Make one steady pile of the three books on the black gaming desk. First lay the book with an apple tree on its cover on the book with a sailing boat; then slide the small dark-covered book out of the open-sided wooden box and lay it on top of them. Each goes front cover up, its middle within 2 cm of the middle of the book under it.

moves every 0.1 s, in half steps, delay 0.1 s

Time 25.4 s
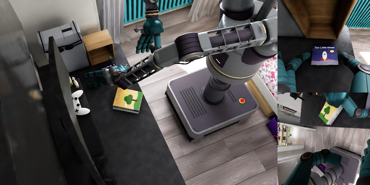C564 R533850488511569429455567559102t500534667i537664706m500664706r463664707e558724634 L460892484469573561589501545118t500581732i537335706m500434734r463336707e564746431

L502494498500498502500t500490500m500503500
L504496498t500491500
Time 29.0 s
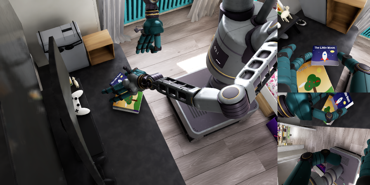C564 R533850488511569429455567559102t500534667i537664706m500664706r463664706e558724634 L481871451441573535553502585103t500571732i537376732m500440734r463375732e609751363

L544500449502472500500e585594454
L547492437502466502500e595596457
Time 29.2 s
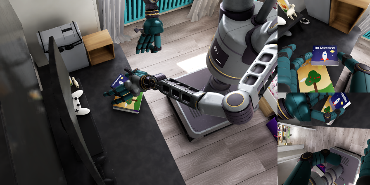C564 R533850487511569429455568559102t500534667i537664706m500664706r463664706e558725634 L485872445438573529544502590103t500571732i537376732m500440734r463375732e618760358

L547496437502466502500e584580468
L538496449502470502500e566566481
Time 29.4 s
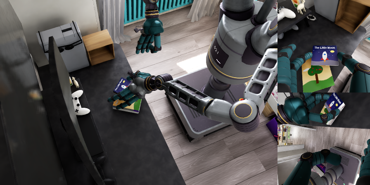C564 R533850487511569429455567559102t500534667i537664706m500664706r463664706e558725634 L489871439436573523535502594103t500571732i537376732m500440734r463375732e627768354

L531500460502476502500e549552489
L522498471502484502500
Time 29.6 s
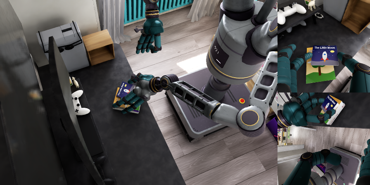C564 R533850488511569429455567559102t500534667i537664706m500664706r463664706e558725634 L493871433433573515523501597103t500571732i537376732m500440734r463375732e633773353

L515500483500490500500
L511500493
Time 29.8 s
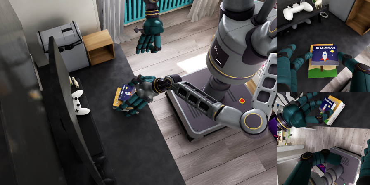C564 R533850487511569429455567559102t500534667i537664706m500664706r463664706e558725634 L494871430432572513520501598103t500571732i537376732m500440734r463375732e636775352

L506498500
L504498500500500500500
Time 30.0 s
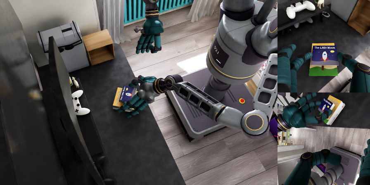C564 R533850487511569429455567559102t500534667i537664706m500664706r463664706e558725634 L495871430432572512519501598103t500571732i537376732m500440734r463375732e636775352

hold
hold
L502496500
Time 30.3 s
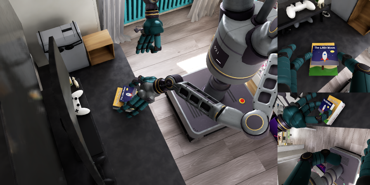C564 R533850487511569429455567559102t500534667i537664706m500664706r463664706e558725634 L494871430432573512519501598103t500571732i537376732m500440734r463375732e636776352

hold
L502496502
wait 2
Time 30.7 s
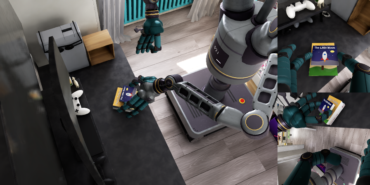C564 R533850488511569429455567559102t500534667i537664706m500664706r463664706e558725634 L494871430432573512519501598103t500571732i537376732m500440734r463375732e636776353

hold
L502506496
L502514494
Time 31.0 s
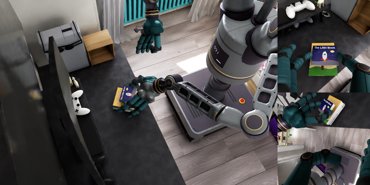C564 R533850488511569429455567559102t500534667i537664706m500664706r463664707e558725634 L494872430432573512519501598103t500571732i537376732m500440734r463375732e636776353

L503520492
L502518494
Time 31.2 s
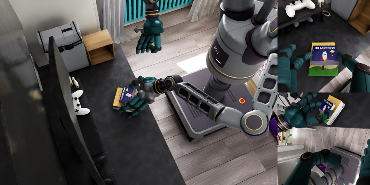C564 R533850488511569429455567559102t500534667i537664706m500664706r463664706e558725634 L494875429432573512519501598103t500571732i537376732m500440734r463375732e636777353

L502518494
L502514494
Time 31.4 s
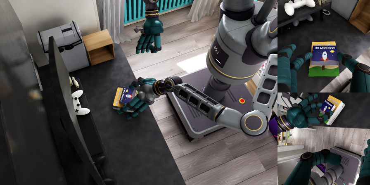C564 R533850487511569429455567559102t500534667i537664706m500664706r463664706e558725634 L494876429432573512519501598103t500571732i537376732m500440734r463375732e636779353

L504508496
hold
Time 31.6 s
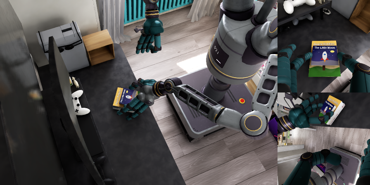C564 R533850488511569429455567559102t500534667i537664706m500664706r463664706e558725634 L494878428432572512519501598103t500571732i537376732m500440734r463375732e637780353

hold
hold
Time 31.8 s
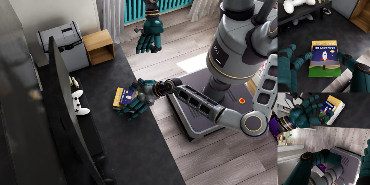C564 R533850488511569429455567559102t500534667i537664706m500664706r463664707e558725634 L494878428432572512519502598103t500571732i537376732m500440734r463375732e637780353

Lt500488500m500517498
L502498500t500499500m500500501
L502496500t500501500m500499500
Lt500501500m500498500
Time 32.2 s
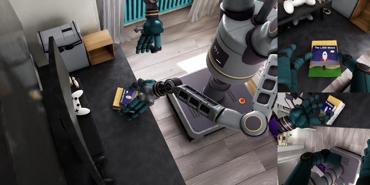C564 R533850487511569429455567559102t500534667i537664706m500664706r463664707e558725634 L494878428432573512519502598108t500573732i537376732m500437735r463375732e637780353

L502494498t500502500
L502490498t500502501m500498500
L506476500t500515501i500483492m500487500r500484492
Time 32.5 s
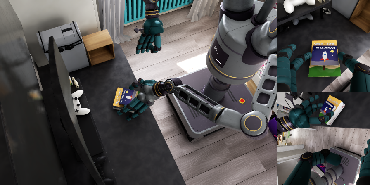C564 R533850487511569429455567559102t500534667i537664706m500664706r463664706e558725634 L494878428432573512519502598109t500574732i537376732m500437735r463375732e637780353

L510460501t500525501i500478488m500477500r500474485
L516442499t500526500i500478487m500473500r500474484e503456486
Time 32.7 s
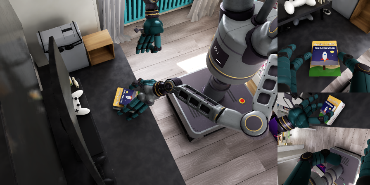C564 R533850487511569429455567559102t500534667i537664706m500664706r463664706e558725634 L495875428432572512519501598123t500581733i537367729m500430735r463367728e638778352

L522430498500500500500i500480486r500478485e505446484
L540430501t500510498i500481486r500486490e519446479
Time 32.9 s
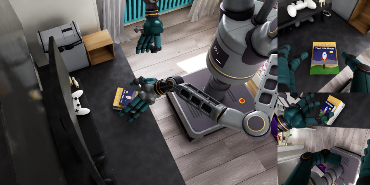C564 R533850487511569429455568559102t500534667i537664706m500664706r463664706e558725634 L497867428432572511518502598162t500601733i537351718m500410735r463346715e639772350

L560438504t500503499i500486489r500491492
L578444505t500500499r500496496
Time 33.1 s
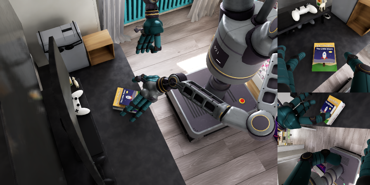C564 R533850487511569429455568559102t500534667i537664706m500664706r463664706e558725634 L503860429432572511518502598168t500604732i537339710m500408735r463339709e643768348

L584446506t500497500i500497497
L580454508t500497500
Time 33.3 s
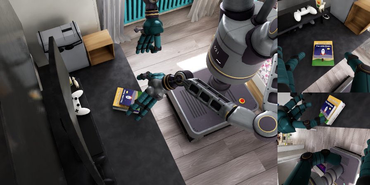C564 R533850488511569429455568559102t500534667i537664706m500664706r463664706e558725634 L509856429432572511518502598167t500603732i537337708m500407735r463338708e649765345

L568462507t500496500r500499499
L550474506t500496500e527470490
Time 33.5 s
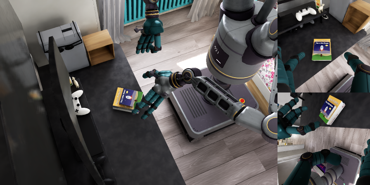C564 R533850488511569429455568559102t500534667i537664706m500664706r463664706e558725634 L519850430431572511518502598164t500600732i537336707m500407735r463337707e655763344

L532482504t500496500e515474493
L518490501t500497500e504484498
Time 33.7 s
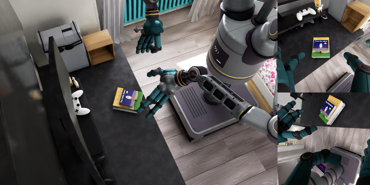C564 R533850487511569429455568559102t500534667i537664706m500664706r463664707e558725634 L522849430431572511518502598162t500598732i537336707m500407735r463336707e657761343

Le500494500
hold
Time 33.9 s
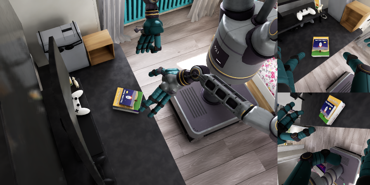C564 R533850487511569429455567559102t500534667i537664706m500664706r463664706e558725634 L523848430432572511518502598161t500596732i537336707m500407735r463336706e658760343

hold
hold
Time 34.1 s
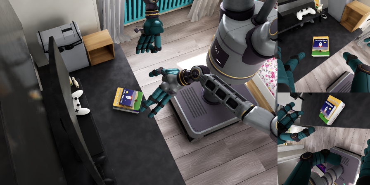C564 R533850487511569429455567559102t500534667i537664706m500664706r463664706e557725634 L523848430432572511518502598160t500596732i537336707m500407735r463336706e658760343

hold
hold
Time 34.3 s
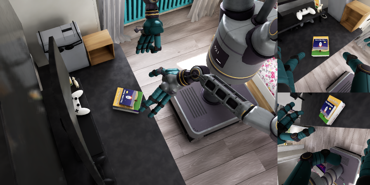C564 R533850487511569429455567559102t500534667i537664706m500664706r463664707e557725634 L523848430432572511518502598160t500596732i537336707m500407735r463336706e658760343

hold
hold
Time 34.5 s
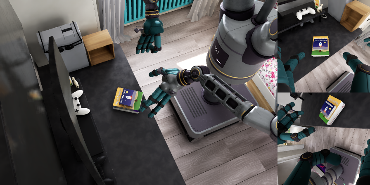C564 R533850487511569429455567559102t500534667i537664706m500664706r463664706e557725634 L523848430432572511518502598160t500596732i537336707m500407735r463336706e658760343

hold
hold
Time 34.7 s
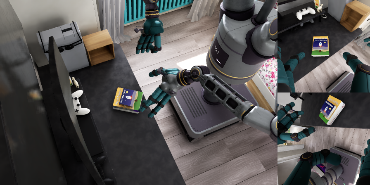C564 R533850487511569429455567559102t500534667i537664706m500664706r463664706e557725634 L523848430432572511518502598160t500596732i537336707m500407735r463336706e658760343

hold
hold
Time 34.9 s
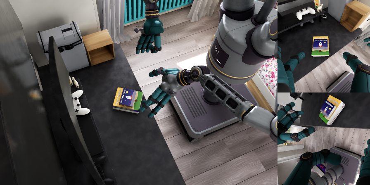C564 R533850487511569429455567559102t500534667i537664706m500664706r463664706e558725634 L523848430432572512518502598160t500596732i537336707m500407735r463336706e658760343

done
